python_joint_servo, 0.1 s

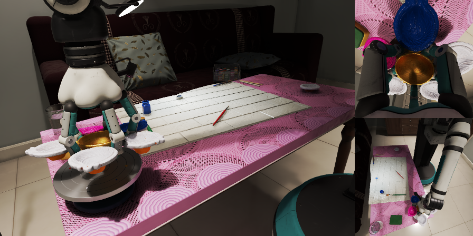R joints 26 66 68 -2 45 -88, 653 -302 98, 1 -4 -100, 44 90 -3, 66, tips 0 -46 145, 35 -11 145, 22 30 145, -22 32 145, -38 -14 146. Torso joints 554. Camera 719 95 303, -46 -80 -39, -85 52 -6
arm.servo_j([0.461, 1.157, 1.179, -0.042, 0.779, -1.542])
arm.gripper.move(0.066)
arm.move_thumb(0.000, -0.046, 0.145)
arm.move_index(0.035, -0.011, 0.145)
arm.move_middle(0.022, 0.030, 0.145)
arm.move_ring(-0.022, 0.032, 0.145)
arm.move_little(-0.038, -0.014, 0.146)
torso.move(0.554)

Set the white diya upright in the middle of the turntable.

arm.servo_j([0.441, 1.206, 1.114, -0.039, 0.796, -1.529])
arm.gripper.move(0.062)
arm.move_thumb(0.000, -0.047, 0.145)
arm.move_index(0.033, -0.011, 0.144)
arm.move_middle(0.021, 0.030, 0.144)
arm.move_ring(-0.020, 0.028, 0.144)
arm.move_little(-0.034, -0.011, 0.144)
